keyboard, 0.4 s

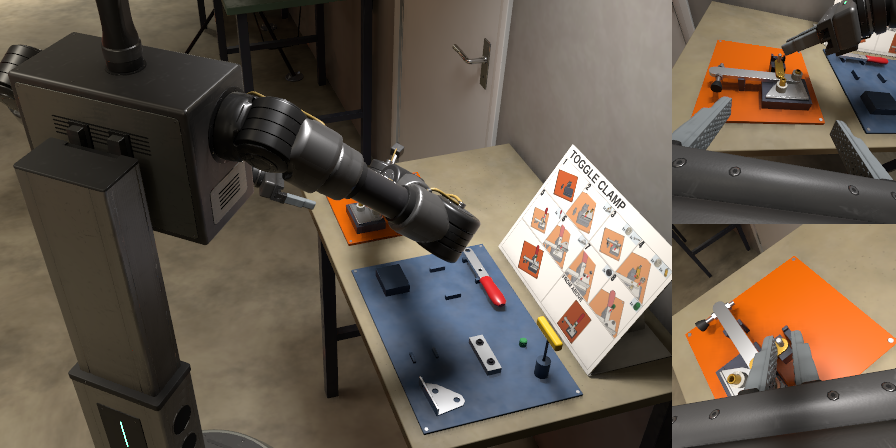R 111 1138 1572, 16 67 72, 98 0 -21, 17. L -88 1121 1560, 91 41 6, 6 0 -100, 110. Camera 2086, -1 62 79, 100 2 0

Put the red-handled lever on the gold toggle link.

R> d23 r2 s29 k10 e12 j3
